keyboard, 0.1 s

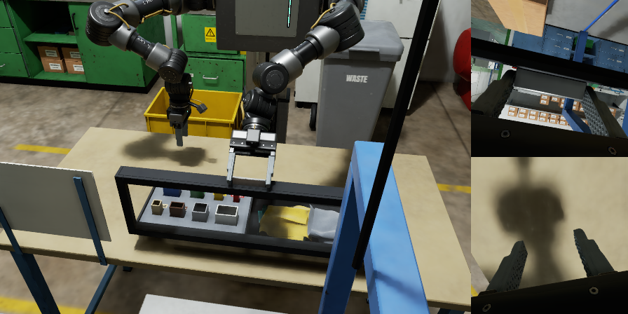R -190 785 1175, -1 100 -5, -15 -5 -99, 59. L 30 597 715, -14 44 -89, 99 0 -15, 80. Base. Camera 884, 0 60 80, 100 0 0

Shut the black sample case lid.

L> d1 w8 x4
